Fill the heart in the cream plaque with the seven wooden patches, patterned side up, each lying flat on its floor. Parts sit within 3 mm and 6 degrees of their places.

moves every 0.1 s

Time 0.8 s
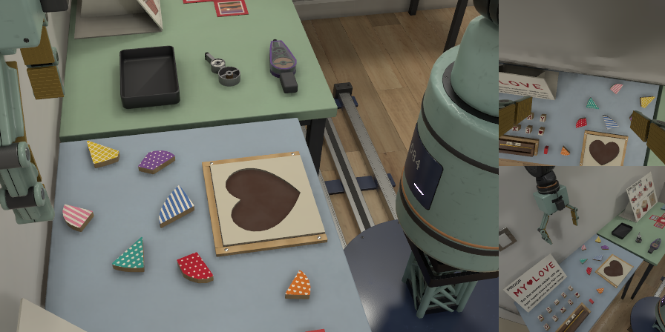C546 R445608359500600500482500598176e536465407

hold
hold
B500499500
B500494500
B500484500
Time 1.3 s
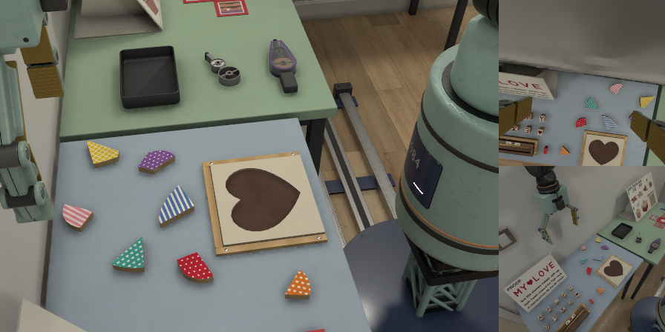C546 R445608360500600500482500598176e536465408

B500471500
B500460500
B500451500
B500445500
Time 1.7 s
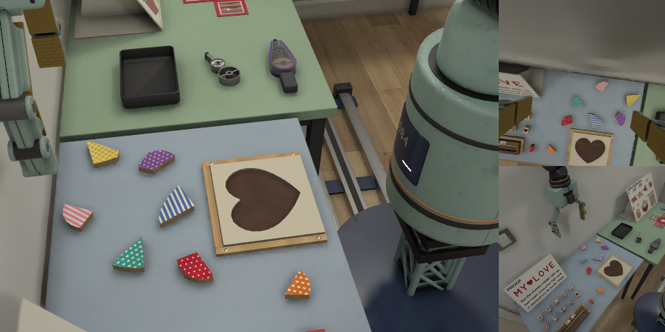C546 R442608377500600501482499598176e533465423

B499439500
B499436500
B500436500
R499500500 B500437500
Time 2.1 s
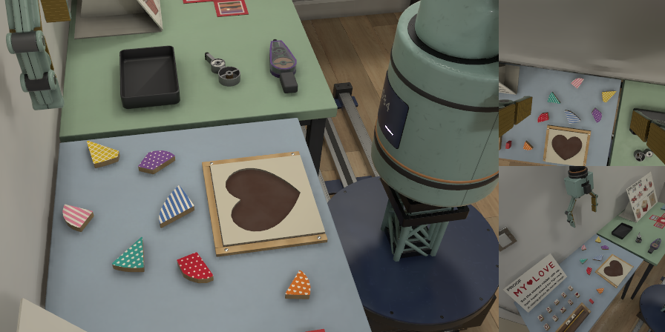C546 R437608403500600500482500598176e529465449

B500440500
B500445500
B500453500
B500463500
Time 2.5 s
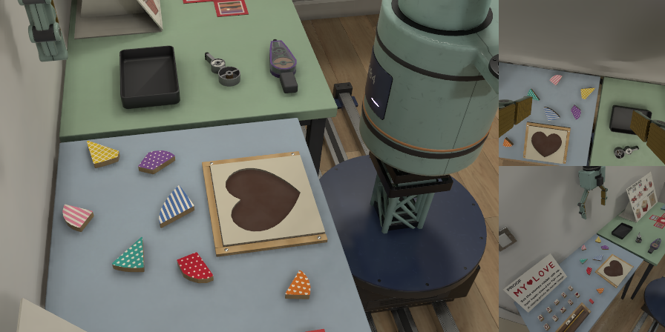C546 R433607425500600500482500598176e524465472

B500473500
B500484500
hold
hold
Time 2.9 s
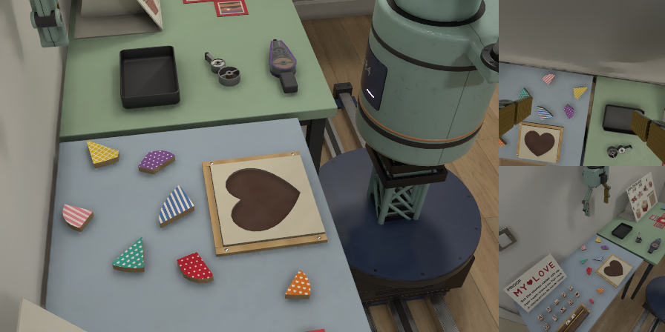C546 R432608430500600500482500598176e523465479

hold
hold
hold
R507500495
R515500488500501500500
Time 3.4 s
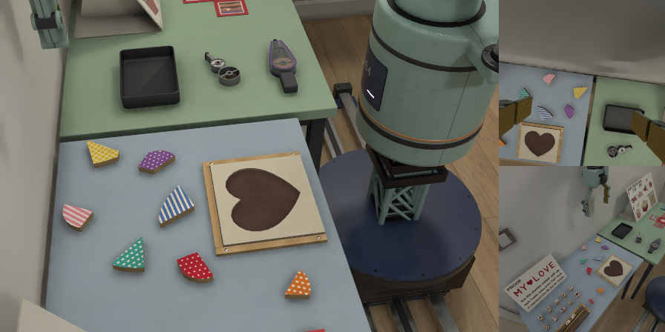C546 R433608430500600500482500598176e524465479

R530500476500502500500
R542500467500502500500
R552500459500502500500
R556499456500503500460
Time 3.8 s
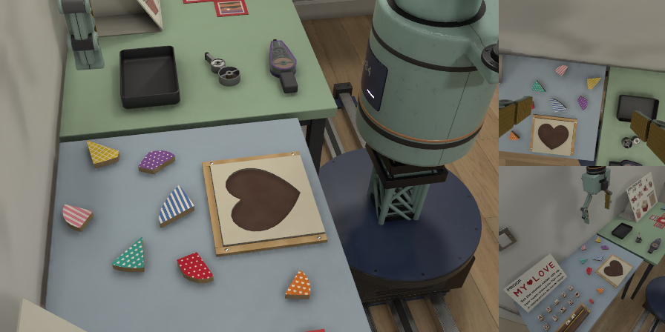C546 R449608417499600501485499599176e533462474

R558500454499503499460
R558501454499503498460
R557506455499503498460
R557514456499503498460
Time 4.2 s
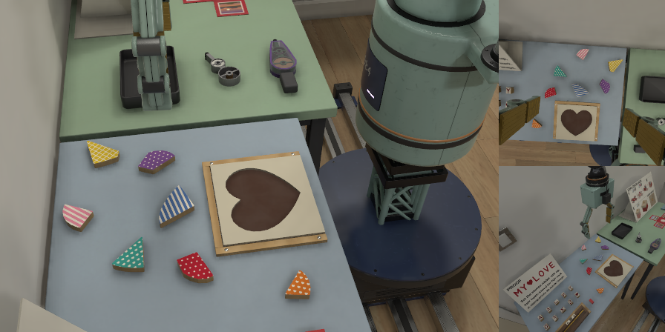C546 R473608398498600501490498600147e545460468

R553527458498503498460
R549537461498503497460
R545546464498502497460
R542552467498502498460
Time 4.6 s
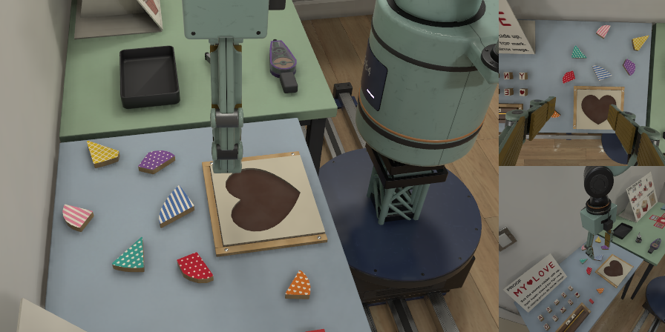C546 R494623382498600502495498600097e549463455

R538556470498503498460
R535559472498503498473
R531559475498503499500
R528556478498503499500
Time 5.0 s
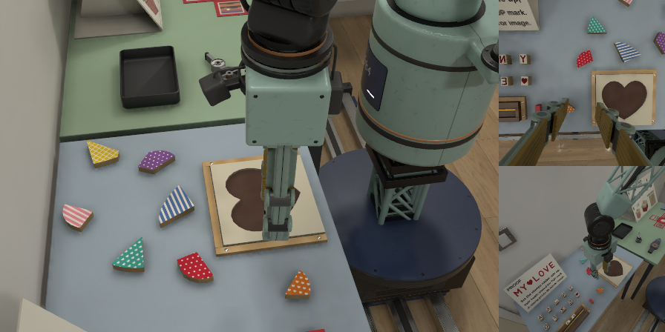C546 R509646370499600502499498600055e548473436

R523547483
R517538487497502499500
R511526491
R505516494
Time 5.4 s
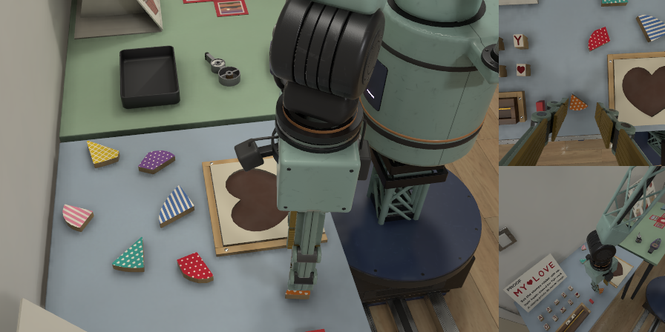C546 R517663364499600501502499600055e547481424

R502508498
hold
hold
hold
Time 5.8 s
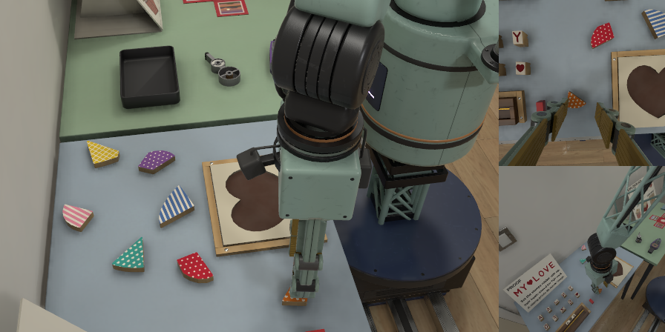C546 R518665364500600500502500600055e547482423

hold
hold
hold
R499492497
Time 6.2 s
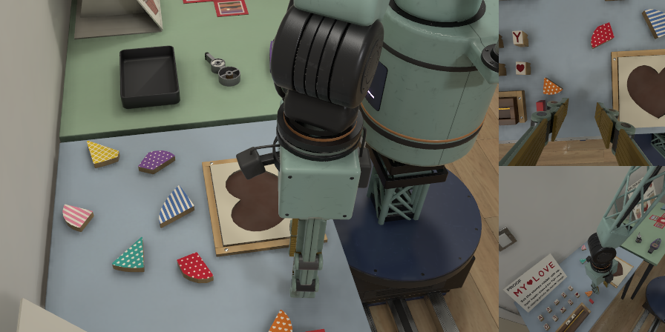C546 R518665364500600500502500600055e547482423

R497485493
R494484489500499500500
R490490485
R488496483501499500500
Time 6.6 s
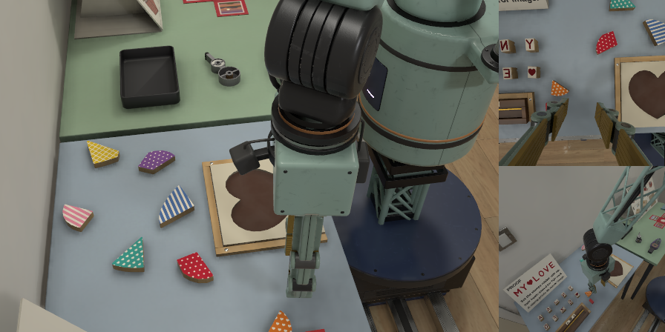C546 R515659360500600500501500600055e547481424

R488499482500498500500
R489504482500498500500
R490508484
R492514487
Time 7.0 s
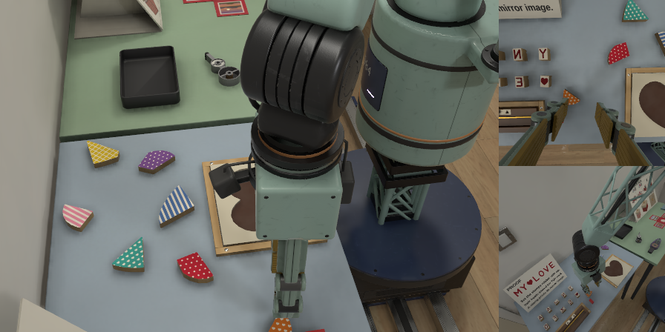C546 R511660352500600501499499600055e544485420

R494516492499499500500
R497510496
hold
R500499500499500501500
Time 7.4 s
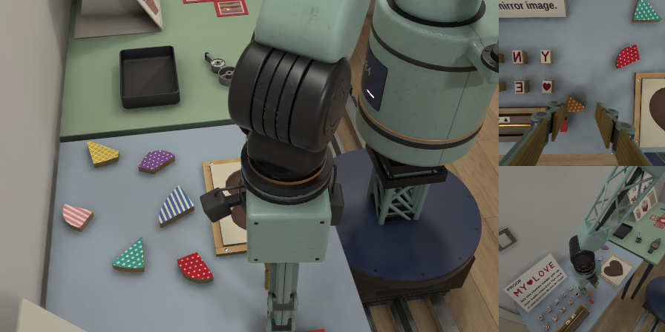C546 R509665350501600501498499600055e542489417

R500499500
hold
hold
hold
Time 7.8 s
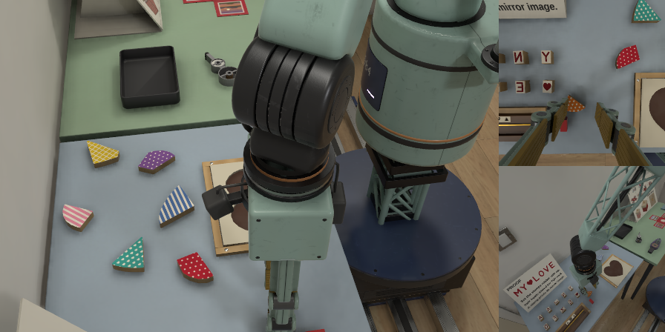C546 R509664350500600500498500600055e543489417

R502502497
R503504494
R503507492
R502508494
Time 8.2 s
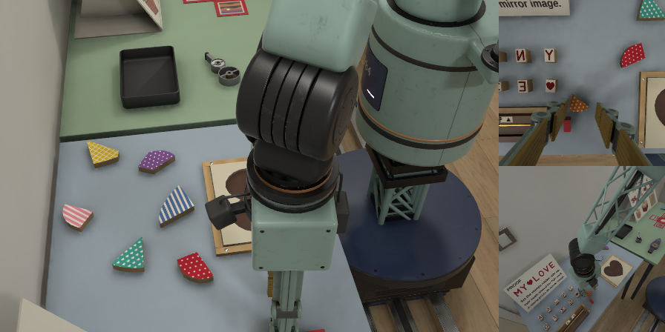C546 R510666348500600500498500600055e543490415

R502509496
R501510499
R500509500
R500506500
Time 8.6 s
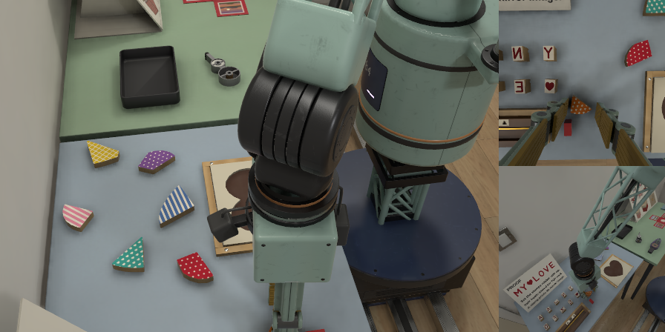C546 R511670347500600500498500600055e542493413

R500503500
hold
hold
R500500500500500500479
hold
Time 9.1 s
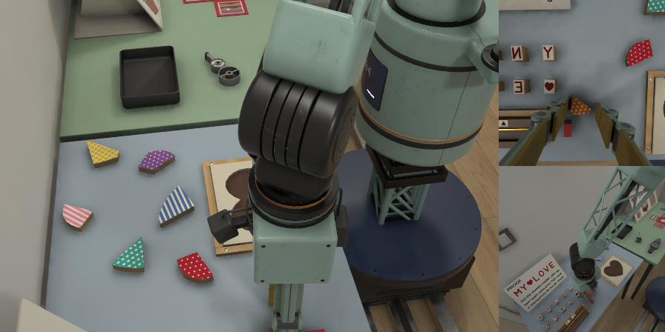C546 R511671347500600500498500600055e542493412

hold
hold
hold
hold
R500500500500500500493
hold
R500500500500500500504
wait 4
R500495500
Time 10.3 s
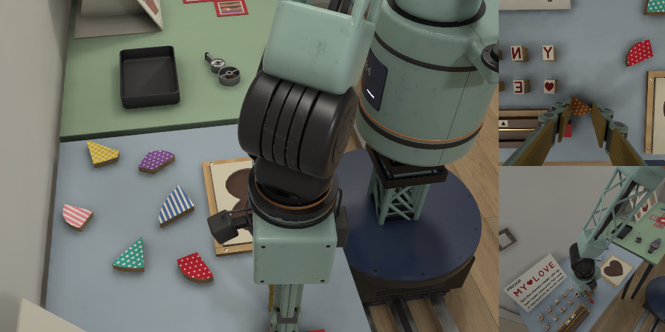C546 R511671347500600500498500600039e542493412

R500491501
R499487505500496500500
R497487512500490500500
R495488523500481500500
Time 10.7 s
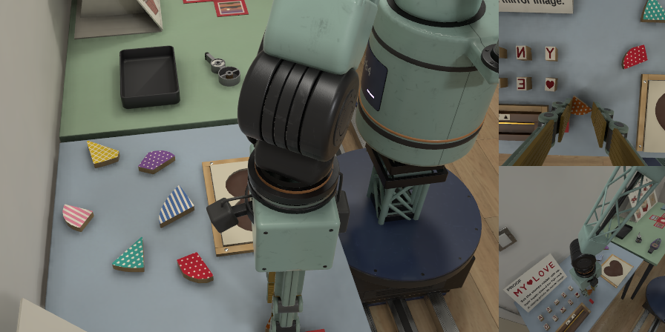C546 R510666349500600500491500600039e543490416

R493490533500474500500
R491492540501468499500
R490493544501465499500
R490495545502463500500
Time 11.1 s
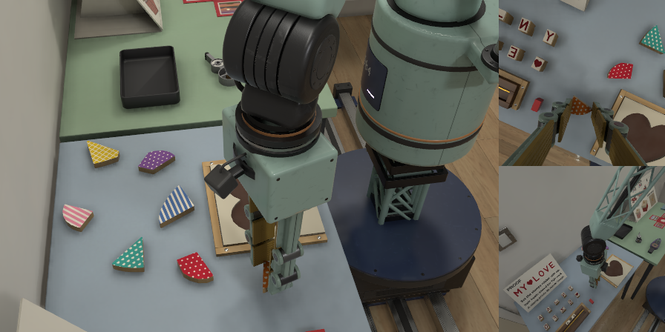C546 R506663365500600499449501586039e541482426

R490497545502464501500
R490499544502464501500
R490500544502464500500
R491500544502464500500
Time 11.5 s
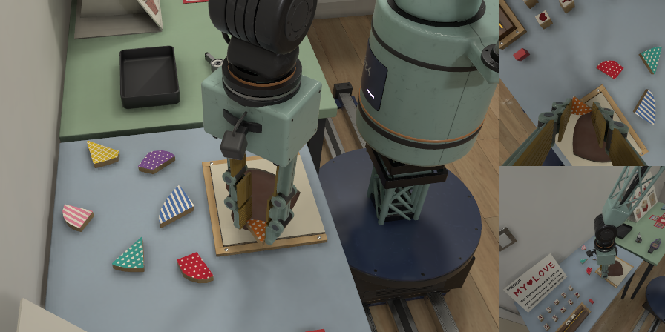C546 R502662383500600499412501548039e537477436

R490501544502464500500
R490502544502464501500
R490503543502465501500
R491506542502467500500
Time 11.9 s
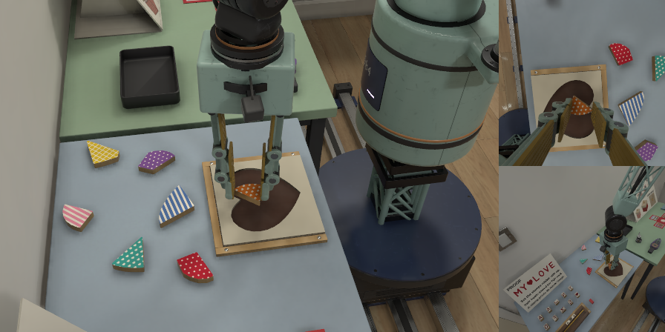C546 R498663402500600499400500498039e533474445

R492507538502470500500
R494509529501477500500
R496509519501484501500
R498507509502492501500
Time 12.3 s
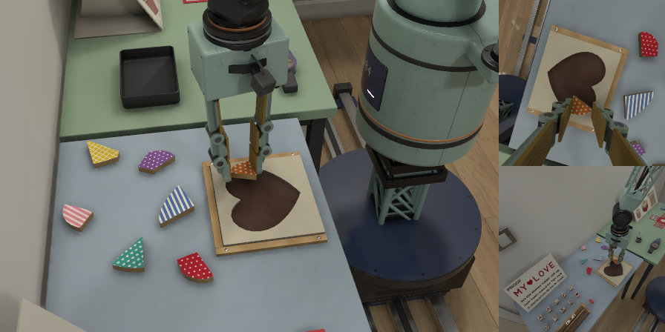C546 R495666415501600499407500464039e528474450

R499503502
hold
hold
hold
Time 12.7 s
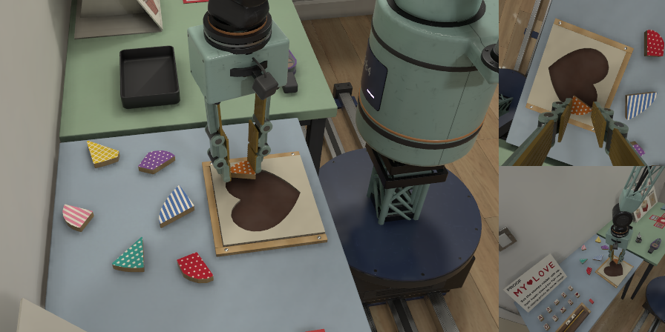C546 R495667415500600501408500462039e528474449

hold
R500501500
R500503500499499500500
R500505500
R500505500
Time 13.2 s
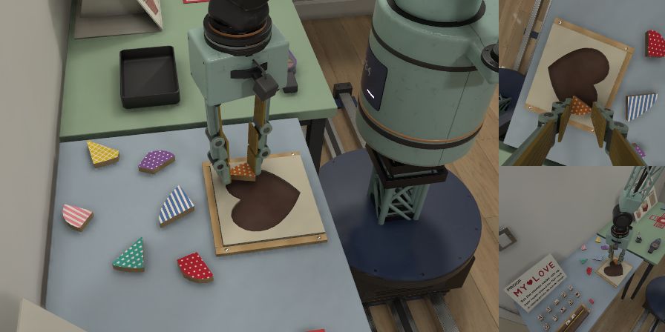C546 R495668415500600500408500461039e527475449

R500504501
R499503501
R499502501
hold
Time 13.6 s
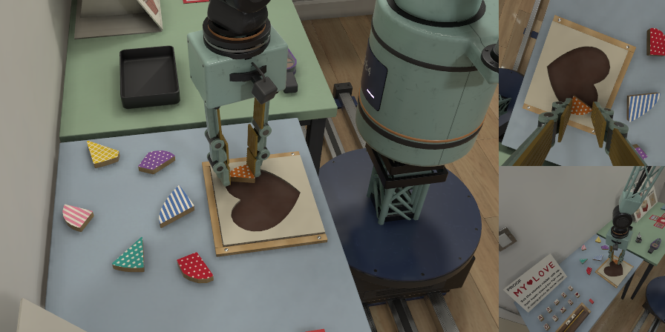C546 R495669415500600500408500461039e526476448

R500500500500500500510
R500500500500500500507
hold
hold
hold
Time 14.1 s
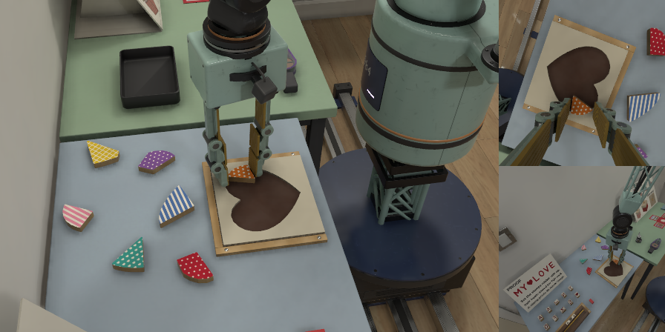C546 R495669415500600500408500461047e526476448

hold
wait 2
R500495500
R500490499500501500500
R496483496500505500500
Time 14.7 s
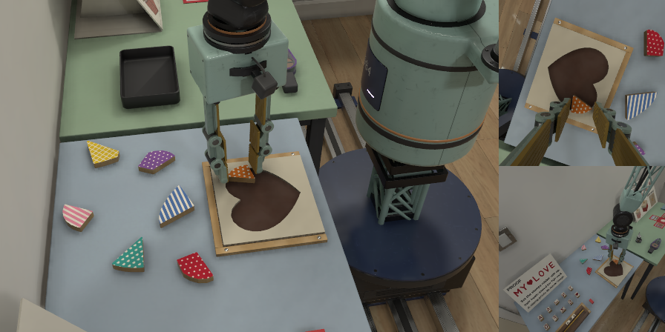C546 R495666415500600499407500462047e527474449

R490481492501510500500
R481482487501517500500
R475487482500523500508
R469493478500528500500
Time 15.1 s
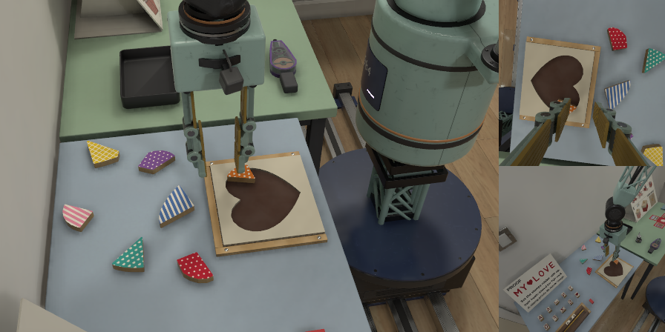C546 R486660409500600500401500488049e529473451

R467498476500531500500
R468503477500530500500
R471508479499526500500
R477513484499520501500
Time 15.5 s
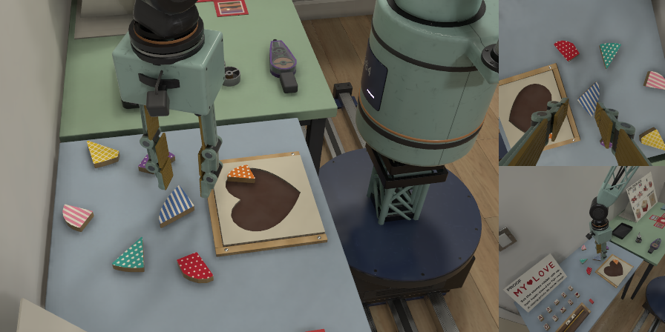C546 R474661400501600501404501529055e522479447

R485516489499513502500
R493511495499507502500
hold
hold
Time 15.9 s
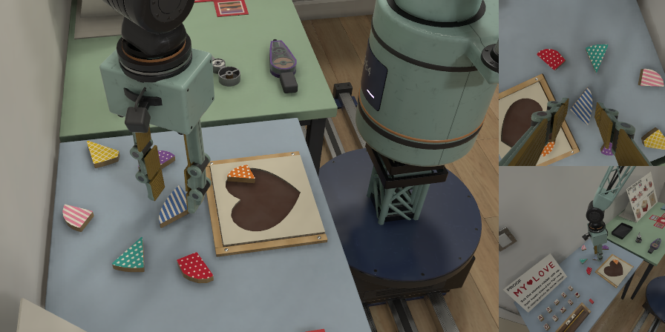C546 R471665398500600500407500538055e518483443

hold
hold
hold
R500500499
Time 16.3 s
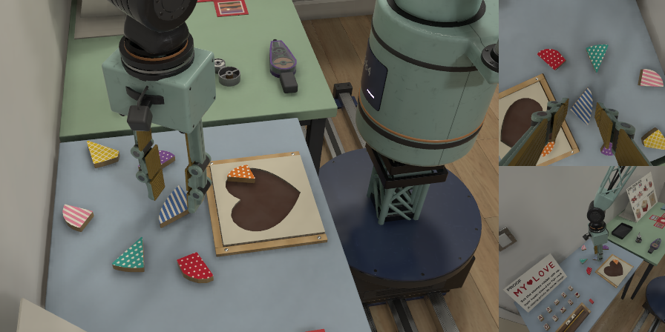C546 R471665398500600500407500538055e518482444

hold
hold
R501500500
hold
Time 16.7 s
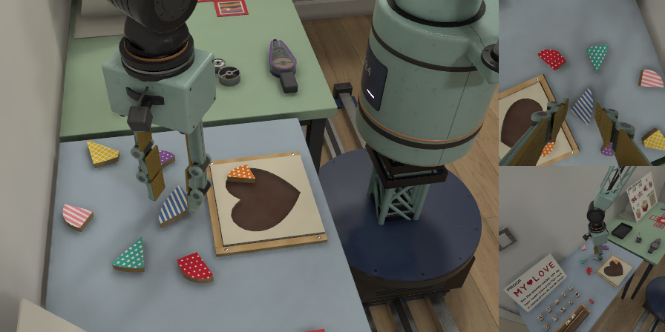C546 R471665398500600500407500538055e518482444

hold
R500506500
R500511500
R500512500
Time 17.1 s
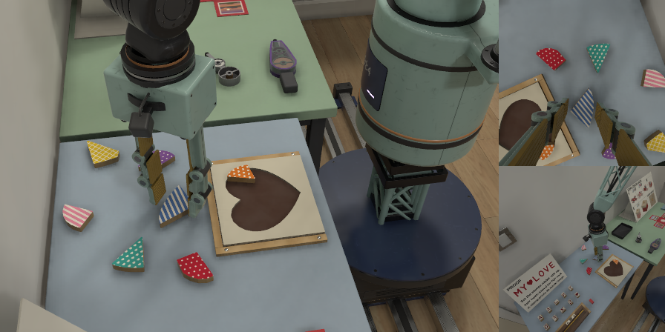C546 R471668397500600500407500538055e517484443

R500509500
R500507500
R500505500
R500502500
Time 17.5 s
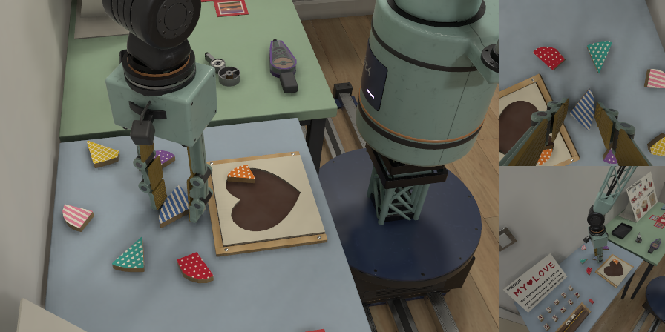C546 R471670398500600500407500538055e516485441

R500501500
R500501500500500500485
hold
hold
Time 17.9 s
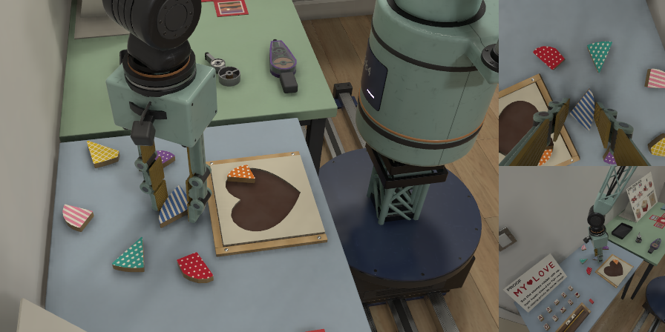C546 R471671398500600500407500538046e515486441

hold
hold
hold
R500500500500500500493
R500500500500500500504
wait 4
R499496500
R500491500500501500500
